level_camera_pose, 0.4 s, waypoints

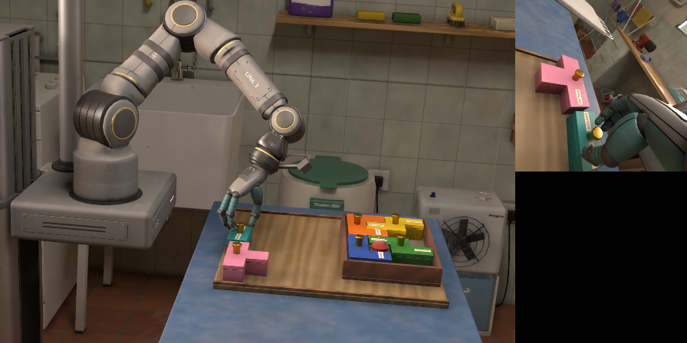R 3 594 1586, 0 100 0, -82 0 -57, 33, tips 12 16 104, 17 62 105, 3 62 105. Base. Camera 657, 2 29 96, 100 -6 0
R501648647500600500418500443033t500500500i500500500m500500500 B500500500

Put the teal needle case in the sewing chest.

R501650646500600500418500443031t500502501i500498500m500498501
